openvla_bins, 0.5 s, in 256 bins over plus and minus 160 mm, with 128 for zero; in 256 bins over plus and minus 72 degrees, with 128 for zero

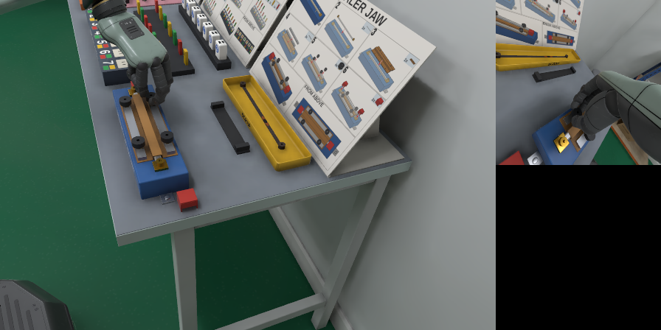R -205 -153 860, -6 73 68, 77 46 -43, 13, tips 15 40 148, 31 70 149, 8 75 150, -14 52 67. Base. Camera 1361, 7 -73 -68

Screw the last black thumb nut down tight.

128 128 128 128 128 128 41 122 115 130 129 135 129 129 138 131 128 128 128 128 128 128
